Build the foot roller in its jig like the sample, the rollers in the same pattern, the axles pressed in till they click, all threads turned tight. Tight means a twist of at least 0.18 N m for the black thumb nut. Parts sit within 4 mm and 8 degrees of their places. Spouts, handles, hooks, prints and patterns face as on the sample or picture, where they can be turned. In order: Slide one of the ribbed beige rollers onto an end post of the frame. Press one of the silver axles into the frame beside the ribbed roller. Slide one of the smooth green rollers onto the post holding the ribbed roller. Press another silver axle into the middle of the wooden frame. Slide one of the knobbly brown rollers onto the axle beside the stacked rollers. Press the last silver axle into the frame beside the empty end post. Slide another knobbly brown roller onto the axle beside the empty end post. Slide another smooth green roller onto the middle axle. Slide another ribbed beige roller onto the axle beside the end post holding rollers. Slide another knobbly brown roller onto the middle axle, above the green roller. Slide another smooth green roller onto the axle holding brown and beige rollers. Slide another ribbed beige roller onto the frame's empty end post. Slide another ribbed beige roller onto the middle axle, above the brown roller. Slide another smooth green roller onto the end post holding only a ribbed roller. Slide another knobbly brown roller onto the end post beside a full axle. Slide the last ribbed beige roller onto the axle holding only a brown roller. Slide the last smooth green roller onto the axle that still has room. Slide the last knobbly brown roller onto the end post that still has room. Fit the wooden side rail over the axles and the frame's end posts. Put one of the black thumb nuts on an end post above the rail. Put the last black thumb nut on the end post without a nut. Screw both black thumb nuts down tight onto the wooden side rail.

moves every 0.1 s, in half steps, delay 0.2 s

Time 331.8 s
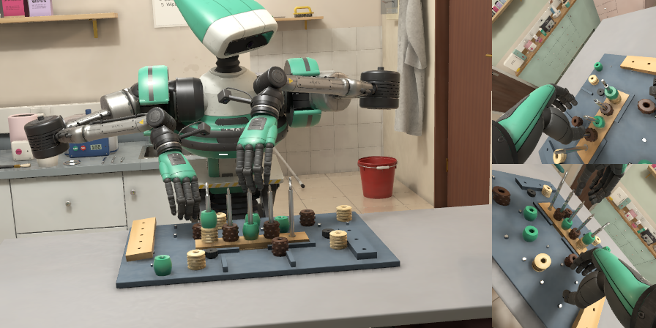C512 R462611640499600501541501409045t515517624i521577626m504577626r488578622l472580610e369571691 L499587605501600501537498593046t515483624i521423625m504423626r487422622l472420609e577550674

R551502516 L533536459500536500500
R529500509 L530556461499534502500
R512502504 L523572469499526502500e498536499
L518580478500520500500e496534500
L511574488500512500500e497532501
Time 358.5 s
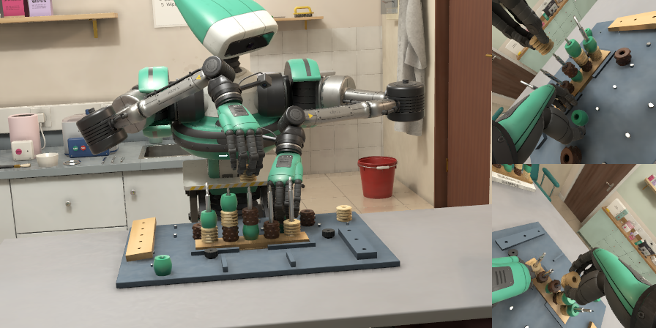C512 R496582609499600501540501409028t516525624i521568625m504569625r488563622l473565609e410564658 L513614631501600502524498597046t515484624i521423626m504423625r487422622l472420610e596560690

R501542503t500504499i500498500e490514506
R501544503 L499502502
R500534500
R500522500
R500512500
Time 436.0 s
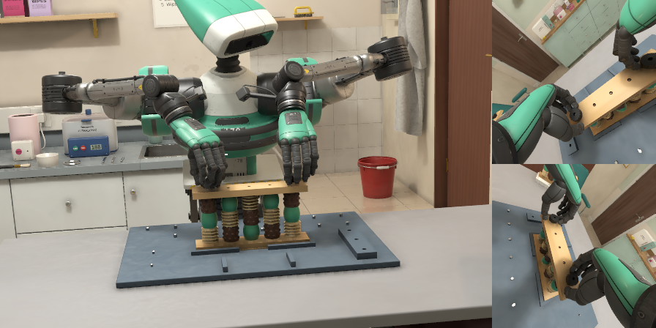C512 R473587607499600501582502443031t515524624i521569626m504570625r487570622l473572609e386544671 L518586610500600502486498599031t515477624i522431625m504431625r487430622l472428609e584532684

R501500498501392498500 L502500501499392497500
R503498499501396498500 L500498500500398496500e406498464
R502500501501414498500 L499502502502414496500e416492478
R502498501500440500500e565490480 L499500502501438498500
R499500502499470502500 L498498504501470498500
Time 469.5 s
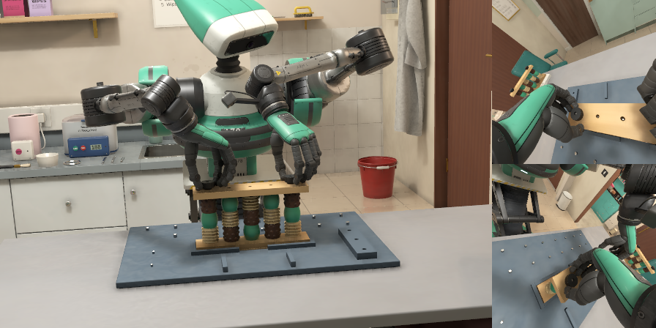C512 R474588607500600502580499560031t515524624i521570626m504570625r487570622l473572609e412550658 L519587610501600501437500578032t514478624i521431625m504431625r487432622l472430609e571527678

Rt500503500i500495500m500498501r500497500l500497500 Lt502500500m500501500r500503500l500502500
R498500499t500509500i500493500m500493501r500492500l500492500 L501500498500500500500i500499500m500506500r500506500l500505500
R498500499500502500500t500511500i500493499m500489500r500490500l500490500 L499500497500502500500t502497500m500502501r500503500l500503500
R498500499500506500500t501500500i500493500m500494500r500495500l500495500 L499500497502504501500t503488498i500504499m500499500
R500500500500508500500t500503499i499497499m501499499r500495500l500495500 L500500496502508501500t504477495i500510498m500500499
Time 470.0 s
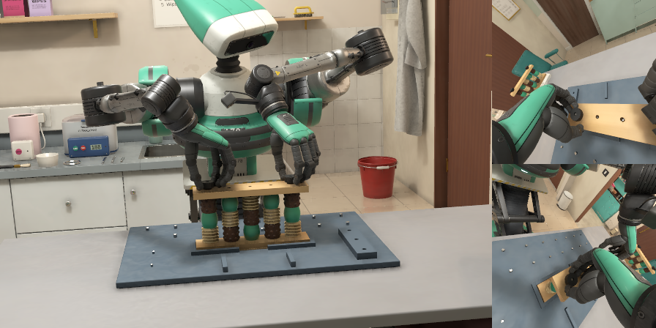C512 R473588607500600501580499560022t515528625i521565626m503565626r487565622l472566609e412550658 L518587610501600501438500578032t513479624i521430625m504435625r487437622l472435609e571527677

R500502500500516500500t502515495i499492497m501498498r500496500 L500500496500516500500t505467489i499514496m500504497e511496508
R498502499500526500500t503527491i499488496m501495498 L499500497500528500500t505467489i499514496m500505498
R499500502500546500500t505534486i499484494m500493497e449496516 L501500498502548501500
R500500500502566501500t506532487i499483494m500492497 L501500498502570501500
R502500501500578500500m500491496l500499500 L501500498502584501500
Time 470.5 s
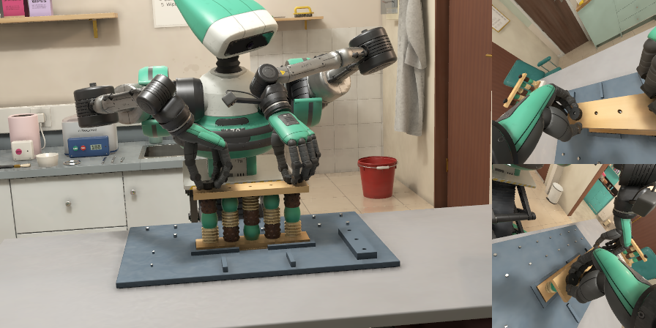C512 R473588606500600501589499546018t513530624i521563626m504562625r487557622l472560609e408550659 L518587610501600502452499588025t512474624i520432625m504436624r487436622l472434609e574527679

R501500503499584502500e429482539 L501500498501590503500e557530533
R499500502499586502500i499482494 L501500498501592503500t502470488i500516495m501507498
R500500500500588500500 L501500498503594504500i500516495m501507498r500503500l500503500
R500500500500588500500e468464531 L499500497504594502500t502474490
R502502501500588500500 L498500499501594503500l500503500
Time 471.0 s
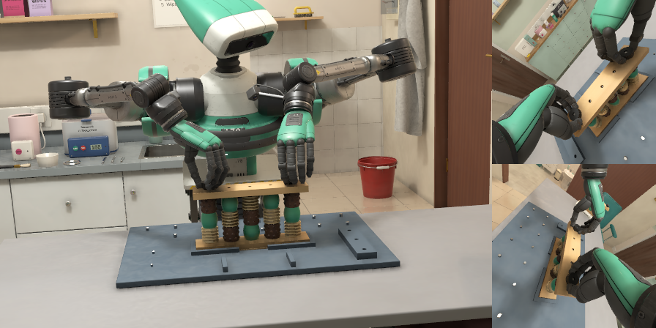C512 R473588607499600501596501472017t513531624i521564626m503562625r487557622l472559609e390546667 L518587610502600502529498596018t516467623i521434624m504435624r487436622l472434609e588534687

R502502501500588500500 L496500498501594503500
R502502501500588500500t508530488e515460501 L496500498503594504500
R500502500502588501500 L496498498503594504500
R501502498501588503500e545460483 L496498498503596504500e447524454
R501502498501588503500 L496498498504596502500
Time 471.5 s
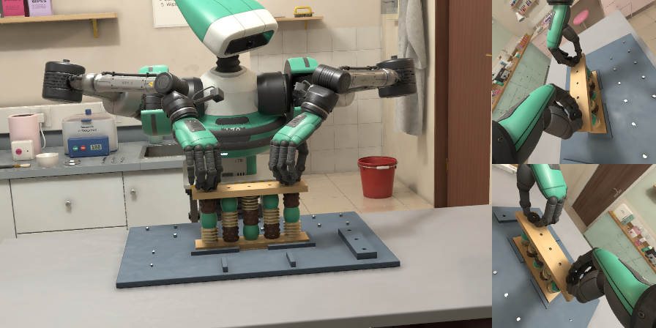C512 R473588607500600501545501411017t513531624i521564626m503562625r487557622l472559609e387536672 L519587610502600502592497539018t517468624i521435624m504437624r487439622l472437609e589545684

R500502500501586503500 L496498498504592502500
R500502500501574503500e564474477 L496498500503576504500
R500500500501556503500 L496498500501558503500
R500500500501530503500 L495498502502534501500
hold
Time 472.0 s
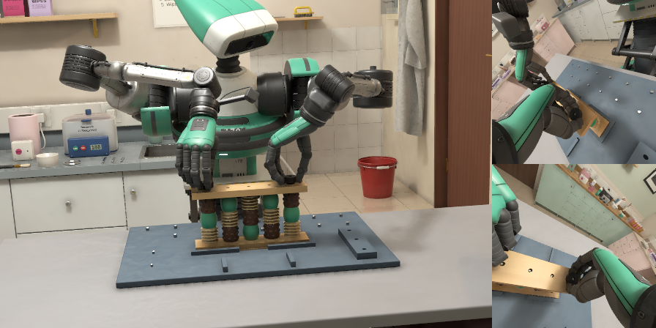C512 R473588607500600500474500404017t514531624i521564626m503562625r487557622l472559609e400528668 L519587609501600502593499463018t517468624i521434625m504437624r487439622l472437609e572549671

hold
hold
Rt504516495i499490497m500496499 L496498500500498500500t500486495i500508498m500503499
R500500500502496501500t499500500i500499500m500499500 L496498500500496500500t501500500i500501500m500501500
R500502500503490499500t500499500i500501500m500501500r500501500l500501500 L495498502500490500500t500501500i500499500m500499500r500499500l500499500
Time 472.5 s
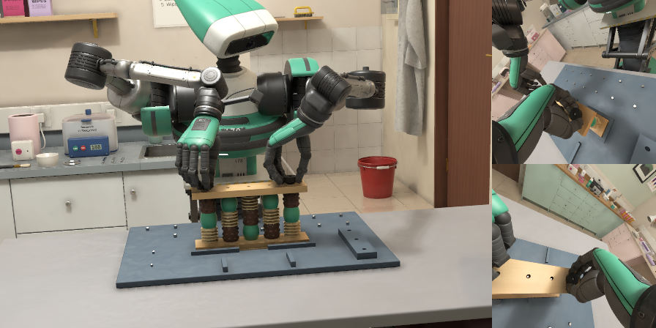C512 R473588607499600500466500406017t514531624i521564626m503562625r487557622l472559609e404527666 L519587609502600502589499455018t517468624i521434625m504437624r487439622l472437609e567549669

R500502500503482499500t500499500i500502500m500502500r500502500l500502500 L497498501499482502500t500501500i500498500m500498500r500498500l500498500e524494510
R500502500502462501500t500499500i500503500m500503500r500503500l500503500 L497498501499460502500t499500500i500497500m500497500r500497500l500497500
R500502500500440500500t500498500i500503500m500503500r500504500l500504500 L499498502500436500500t499501499i500497500m500497500r500496500l500496500
R499502502500424500500t500494500i500507500m501506500r500511500l500510500e443524522 L499498502498418499500i500499500e574492544
R497502501501414498500t501494499m501504500r500510500l500510500 L500500500498408499500i500501500
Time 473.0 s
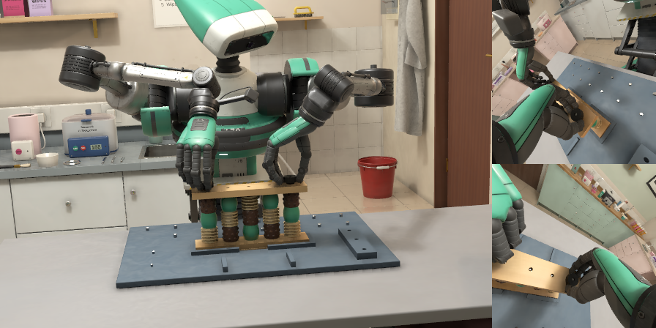C512 R473588607499600501488501401023t514527625i521567626m503565625r487559622l472561609e400528668 L518587609502600502597499477025t517473624i522431625m504434624r487436622l472435609e573549672

R497500501501410498500t501497499i500505499 L499500502498404499500i500502500e560474550
R498500499501410498500t501500500 L500500500498402499500
R499500497501410498500i501500500 L502500501498404499500t501499500
R499500497501412498500i500497500e495536493 L500500500498406499500e512454524
R498500499499414497500t500501500 L500500500498406499500
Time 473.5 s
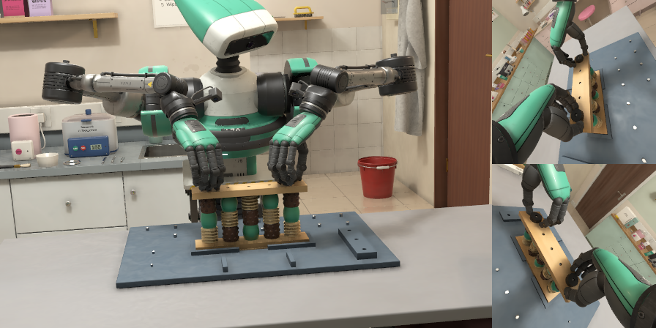C512 R473588607499600501563501423034t515523624i521573625m504569625r487570622l472572609e387537672 L518587609502600502580497560026t516474623i522433625m504433624r487434622l472432609e589543684

R498500499499414497500i500497500 L500502500498406499500
R499500497500412500500 L501502498498406499500e465458486
R501498498500410500500 L502500496499404497500
R501500498498408499500e569514460 L502500496497400496500i499499500
R501500498499410497500 L501500498497402496500
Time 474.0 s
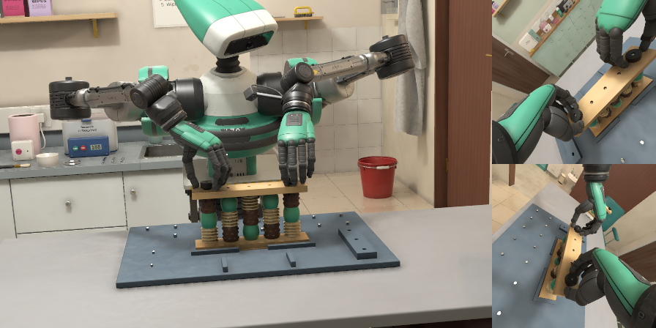C512 R473588607499600501600501493031t515523624i521570625m504569625r487570622l472572609e391547667 L518587609500600502505498600025t517473624i522433625m504433624r487434622l472432609e587532687

R501500498500424500500 L500500500499416497500e430480465
R500500500500440500500 L500500500499434497500
R500500500499464502500 L500500500501460498500t501497500
R500502500 Li501500500
Lt501497500
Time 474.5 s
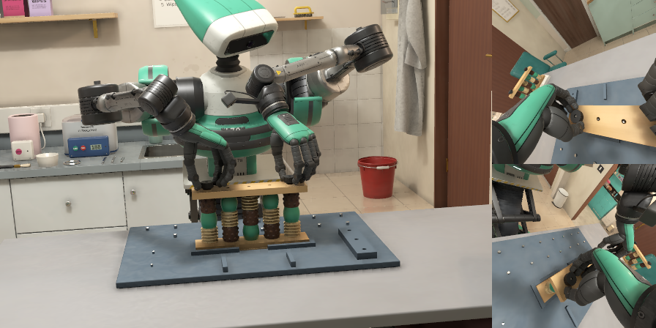C512 R473588607501600502581498559031t515523624i521569625m504569625r487570622l472572609e410549658 L518587609501600501436500577027t517475624i521433625m504433624r487434622l472432609e571525678

R500498500500500500500 Lt501497499
Lt501497499
Rt500501500i500499500m500498500r500498500l500498500 Lt499500500i500499501m500499501r500503500l500502500
Rt500507500i500494500m500493500r500493500l500492500 Lt498502501i499504501m500505501r500506500l500505500
R502500501500502500500t500512500i500489500m500489500r500489500l500490500 L500500500500502500500i500507501m500507501r500503500l500503500
R502500501500506500500t500506499i500497500m500499500r500495500l500496500 L500502500500504500500t499491498i500502499m500500499r500499500l500499500
R500500500500508500500t501515495i499494497m500500498 L499502502500508500500t501476493i500509496m500503498r500501500l500501500
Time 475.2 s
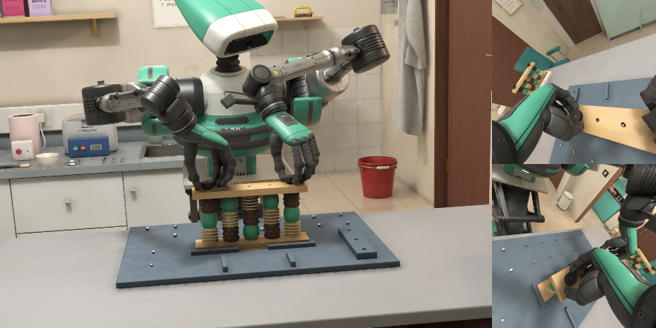C512 R473588606500600502580499561026t515525624i521568625m504567625r487567622l472569609e413549658 L518587609501600502434499575026t516475624i521433625m504433625r487437622l472435609e569526677

R498502499500514500500t503526489i499488495m500498497 L499502502500516500500t503467488i499513495m500505497
R500500500500524500500t504527489i499486495 L503500499500524500500
R502498501499542502500t504526489i499481494m500493498r500499500l500499500 L504500497502544501500i499514495m500507498l500501500e537502520
R502498501499562502500t504522492i499482495m501494499r500498500l501497500e431492527 L504500497502566501500i499515495
R502500501500578500500i499483495 L503500499502582501500r500501500
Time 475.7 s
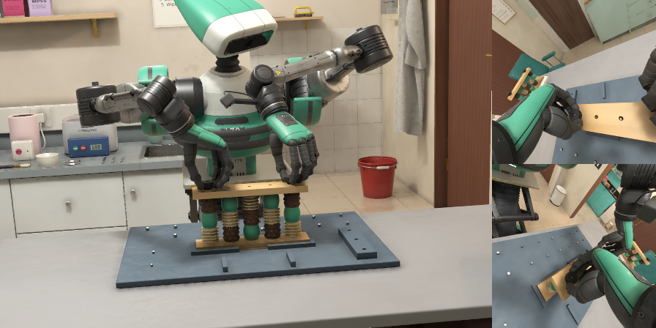C512 R473588606500600501586499550017t514533623i521567625m504563624r487562622l472565609e408550659 L518587609501600501443499582017t516469623i521437625m504437624r487439622l472437609e572526678

R501500503500588500500t506519494i499486496m500497499 L503502499504592502500t501473490e565528535
R501500503500592500500i499487496 L501502498503596504500
R502500501500592500500t507522492i499486495m500496498e453466536 L500502500503596504500
R502502501500592500500t508526490i499484495m501495498 L501502498501594503500t499473489
R503502499500592500500t509527489i499484495 L499502497501596503500
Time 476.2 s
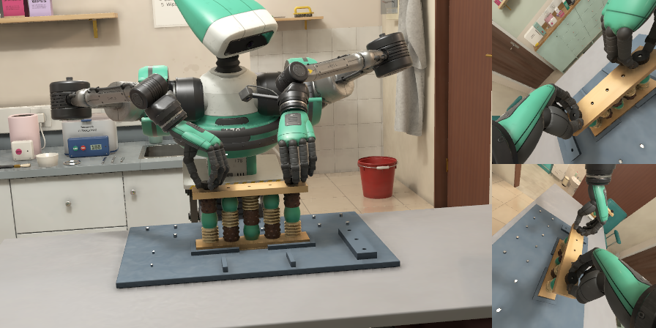C512 R473588607500600501598501480017t512531624i521565625m504562624r487560622l473562609e390546668 L518587609502600502515497599017t518469624i520436625m503438624r487440622l472437609e587532686

R503500499502592501500t510527489m500494498e505450512 L499500497503596504500
R501502498501592503500t512527489 L498500499503596504500t495473489
R501502498499592502500 L496500498503598504500
R501502498499592502500t516527489i498486495e550460483 L496500498503598504500t491473489i501517494m501503498e448526452
R499500497501594503500 L496500500501598503500
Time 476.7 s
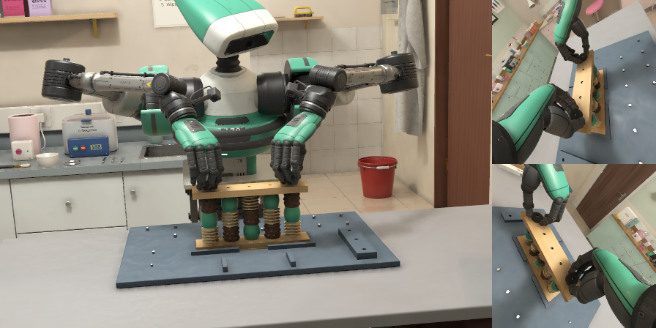C512 R473588607500600502550501413015t508532623i522563625m504562624r487560622l473562609e388534673 L519587609502600502585497552016t522469624i519436625m503439624r487440622l472437609e589543685

R499500497501594503500t519527489m501492497 L495500502501596503500
R501500498500580504500e572476475 L496500500503584504500t489474489
R501500498500562504500t521527489 L495498502502566501500
R501500498501538503500 L494498503500540500500t487475489m501501500
R501500498501518503500t523527488m500494497 L494498503502518501500
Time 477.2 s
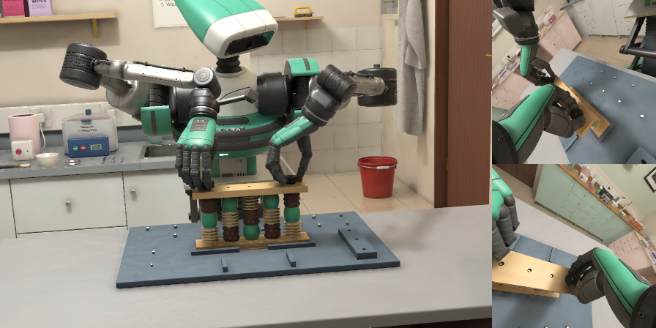C512 R473588607500600501472501404014t506533622i522563625m504561624r487560622l473562609e402526668 L519587609501600502596499471014t523467624i521435625m503441623r487440622l472437609e573549672

Lt486475489
L496498503500504500500
R501500498502502501500t523527488i498485494 Lt484475488m501502499
Rt520523491i498487495m500495498 Lt489478491i499516495
R501500498502500501500t509510498i499494498m500498499 L495498502500502500500t493491497i500507498m501501500
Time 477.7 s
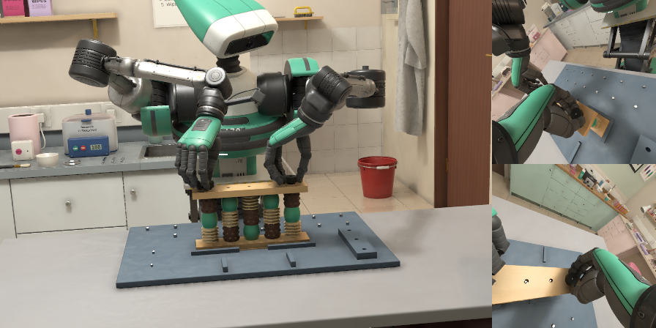C512 R473588607500600500456500410014t507533622i522563625m504561624r487560622l473562609e407526666 L519587609501600502590500456015t523467624i521435625m503440623r487440622l472437609e567549669

R501500498502498501500t500499500i500500501m500501500 L496498503500500500500t500501500i500499500m500499500
R501500498502494501500t500499500i500501500r500501500l500501500 L495498504500494500500m500498500r500499500l500499500
R501500498501486503500t501498500i500502500m500502500r500503500l500503500 L496498503500486500500t499501500i500498500m500497500r500497500l500497500
R500500500501464503500t502498500i500503500m500503500r500504500l500503500 L499500502500466500500t498501500i500498500m500497500r500496500l500496500e538494518
R500500500500440500500t502496500i500505500m500505500r500506500l500506500e449510518 L499500502500442500500t498503500i500495500m500495501r500494500l500495500
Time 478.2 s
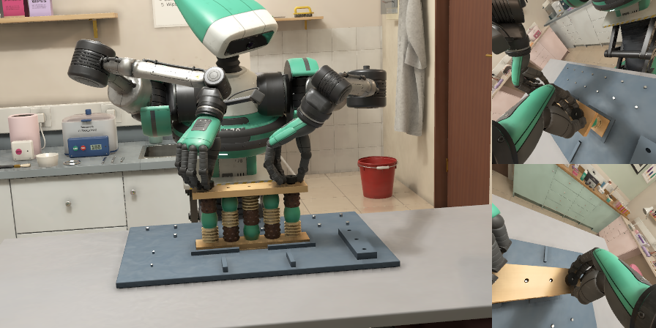C512 R473588607500600501459501409016t505531622i523564625m503562624r487560622l473562609e406526666 L518587609502600502591499458018t524470624i521434625m503440623r487440622l472437609e568549670

R498500499501420498500t506493501i499508501m501507501r500508500l500508500 L499500502498420499500t495505500m500494501r500492500l500493500
R498500499501406498500t507494502i499508501m501504501r500506500 L499500502496406498500t493505500i500496500m501494501
R498500499501412498500t506497502i498507501e446532521 L500500500497412501500t494503500i499496500m501496501e559478547
R498500499498432499500t504500501 L500500500499430502500
R499500497498460499500i499502500 L500500500499460502500t499500500
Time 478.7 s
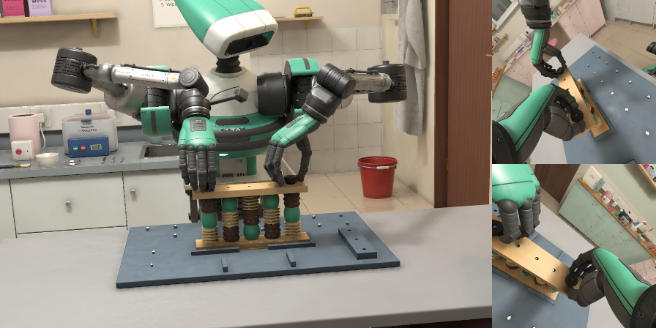C512 R473588607499600501518501402031t511524624i522571625m504569625r487570622l473571609e393531671 L518587609503600502599497516030t519476624i522430625m503432624r487430622l472429609e584547679

Ri500498500 L500500500500486500500
Rm500501500 Li500501500
R500500500i501497500
hold
Ri501498499 Li500502501
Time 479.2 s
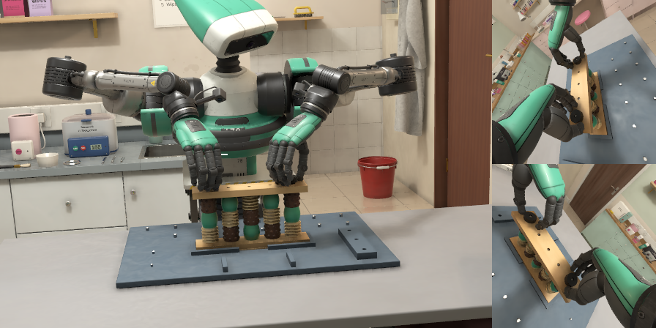C512 R473588607499600500549500413032t515524625i520573626m504570625r487571622l473572609e388534673 L518587609501600502588498548033t516477624i521427625m504431625r487429622l472428609e589543684

hold
R501502503
Ri500499500 Li501501500
Rt501499500
hold
R500500500
Rt501504500i500497500m500496500r500495500l500496500 Lt499496500i500507499m500504500r500505500l500505500
Rt501510500i500492500m500490500r500490500l500490500 Lt499490500i500512499m500509500r500511500l500510500
R499500502500502500500t501510500i500490500m500489500r500489500l500490500 L501500503500502500500t500493500i500507500m500505500r500506500l500506500
